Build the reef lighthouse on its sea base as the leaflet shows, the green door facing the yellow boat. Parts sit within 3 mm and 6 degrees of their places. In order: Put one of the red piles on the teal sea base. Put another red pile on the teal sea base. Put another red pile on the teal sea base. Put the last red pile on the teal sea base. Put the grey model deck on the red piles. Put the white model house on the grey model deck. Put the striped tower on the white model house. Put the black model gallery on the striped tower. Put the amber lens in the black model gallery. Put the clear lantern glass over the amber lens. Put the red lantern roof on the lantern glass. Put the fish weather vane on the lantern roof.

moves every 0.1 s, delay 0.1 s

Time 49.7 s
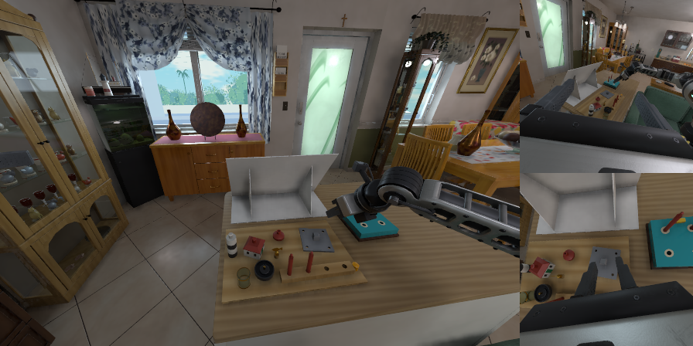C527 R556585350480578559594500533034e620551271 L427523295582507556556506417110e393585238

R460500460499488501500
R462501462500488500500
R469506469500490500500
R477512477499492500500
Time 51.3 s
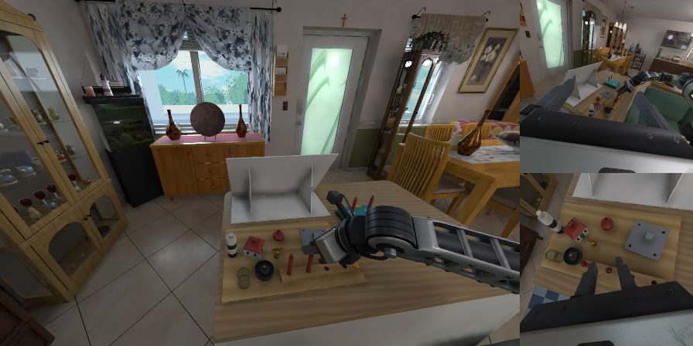C527 R534593329467579552584500554034e618557272 L427523295582507556556506417110e393585238

R500518500
R500517500
R500514500
R500509500
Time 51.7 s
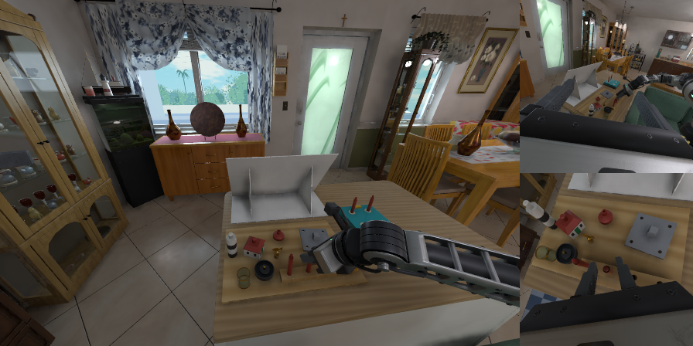C527 R534602329467579552584500554034e618560270 L427523295582507556556506417110e393585238

hold
R500501500
R500500500501500500467
hold
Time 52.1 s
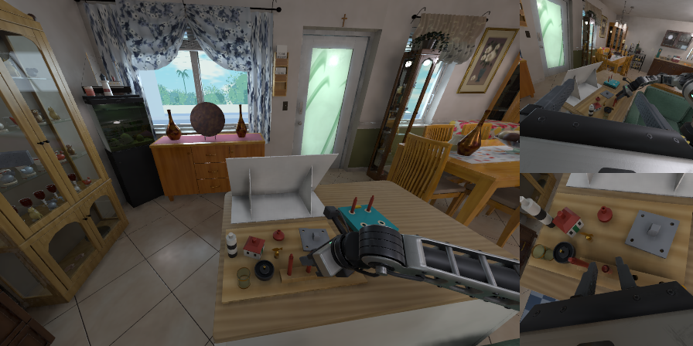C527 R534604329467579552584500554034e618561270 L427523295582507556556506417110e393585238

hold
hold
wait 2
R500492500e500495503
R500485500e500492504
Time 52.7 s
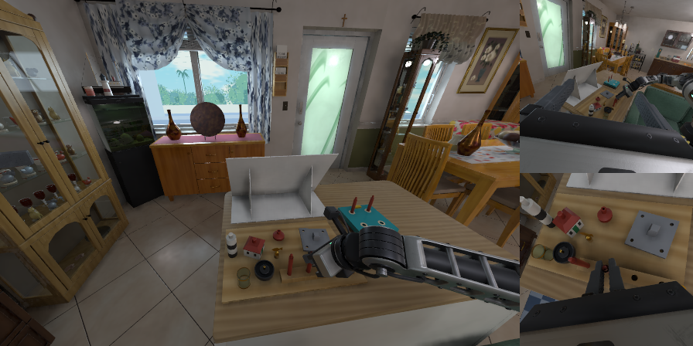C527 R534604329467578552584500554010e618561270 L427523295582507556556506417110e393585238

R500481500
R502480501
R504481503500501500500
R507483504500502500500
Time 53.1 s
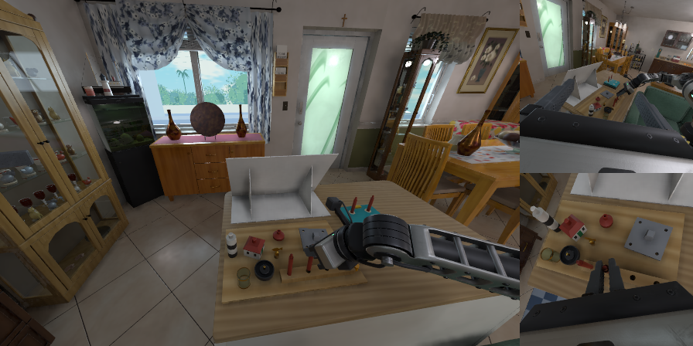C527 R534596329467578552584500554010e619557271 L427523295582507556556506417110e393585238

R510485506500503500500
R515488508500504500500
R524492514500507500500
R533495519500509500500
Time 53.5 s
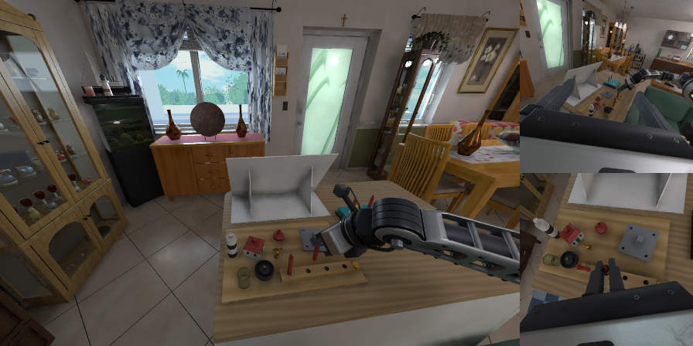C527 R538590331469578553586500551010e620553270 L427523295582507556556506417110e393585238

R541498523500511500500
R546499526500513500500
R548499527500514500500
R548499527500514499500
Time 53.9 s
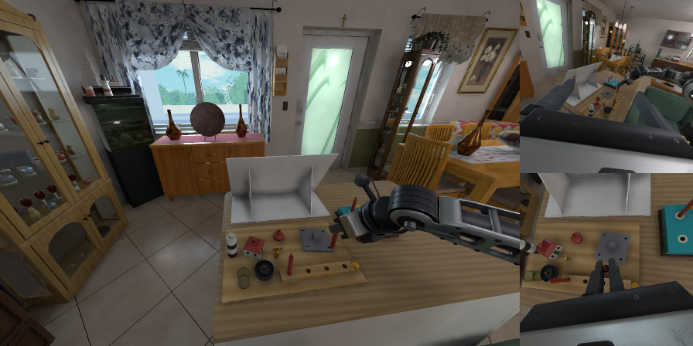C527 R556588341478579558594500535010e624546264 L427523295582507556556506417110e393585238

R548499527500513499500
R549500526500513500500
R549500526500514500500
R549499527501514500500
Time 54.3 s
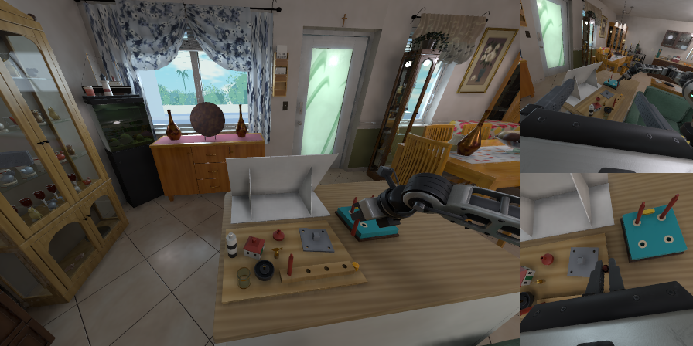C527 R577588353490579561599500516010e626543261 L427523295582507556556506417110e393585238

R548499527501514500500
R548499526500514500500
R547500525500513499500
R545501524500512499500
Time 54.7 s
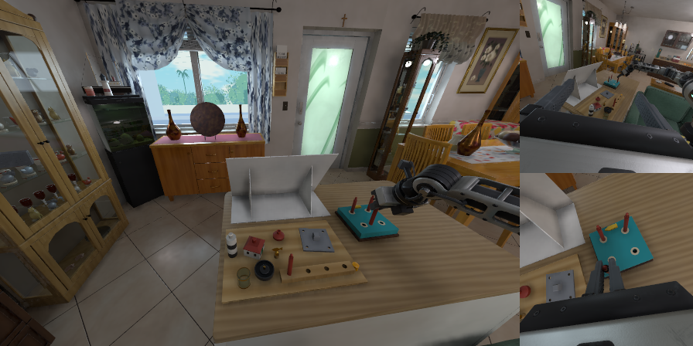C527 R598588364503579562600501495010e625545264 L427523295582507556556506417110e393585238

R537506520500510499500
R526512515500508500500e494507510
R514514508
R505511503501502499500
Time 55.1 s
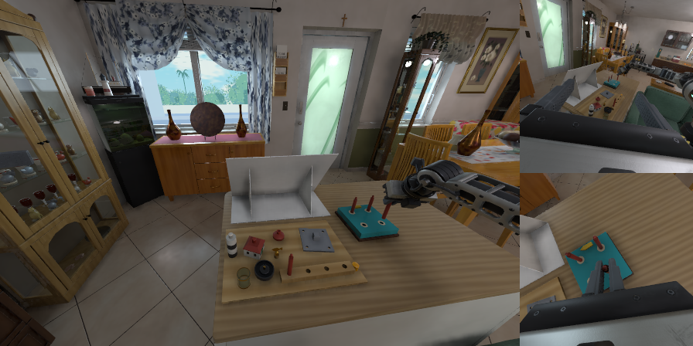C527 R614591373512579560598500480010e622550269 L427523295582507556556506417110e393585238

R501507500
R499502500500500500500
hold
R500500500
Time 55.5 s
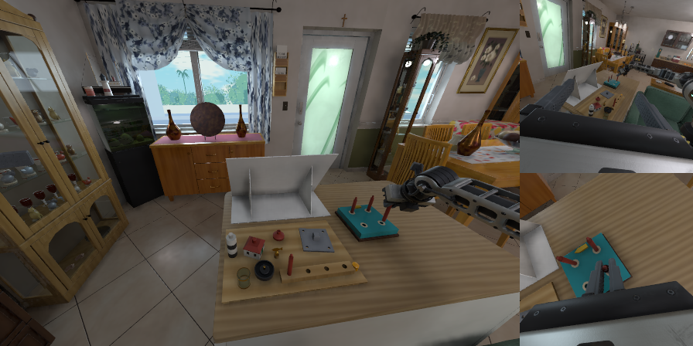C527 R616594373514579560598500478010e621550269 L427523295582507556556506417110e393585238

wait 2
R500501500
R499503501
R499504501
R499505501
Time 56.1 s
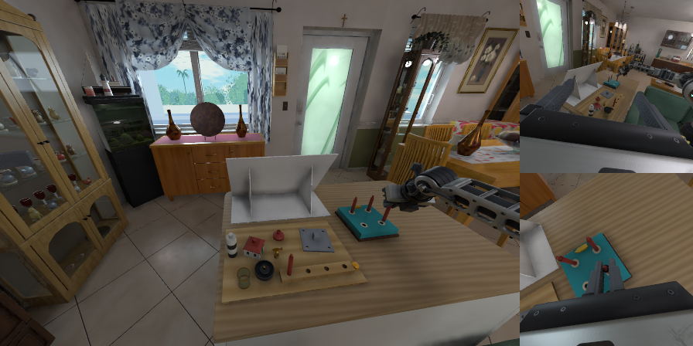C527 R616594374513579560598500478010e621551270 L427523295582507556556506417110e393585238

R499505501
R499505501
R500506500
R500506500
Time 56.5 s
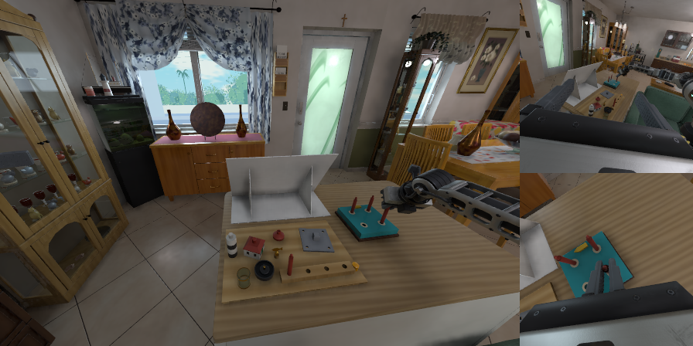C527 R615596374513579560598500478010e621552270 L427523295582507556556506417110e393585238

R500506500
R500506500
R500505500
R500505500
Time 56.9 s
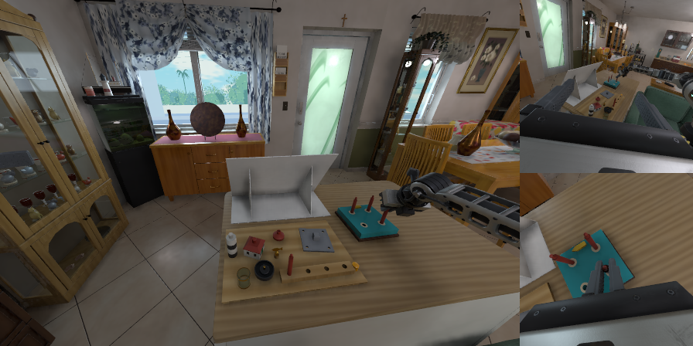C527 R615599374513579560598500478010e621552270 L427523295582507556556506417110e393585238

R500506500
R500506499
R500505499
R500505500
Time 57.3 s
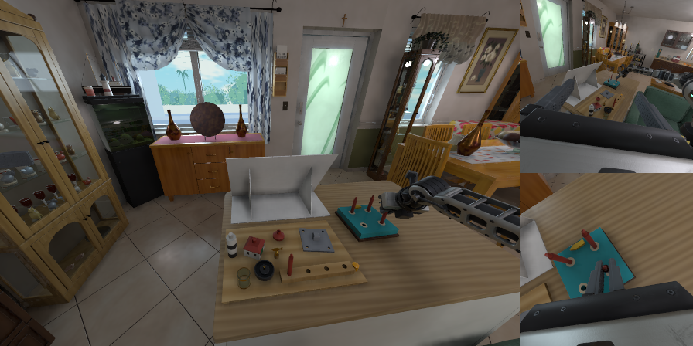C527 R615601374513579560598500478010e620553270 L427523295582507556556506417110e393585238

R500505500
hold
hold
R500502500499500500520
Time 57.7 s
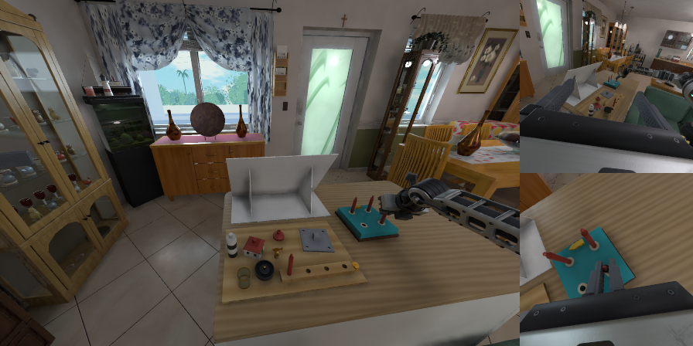C527 R615602374513578561598500478010e620553270 L427523295582507556556506417110e393585238

R500499500
R500489500
R500479500
R500473500
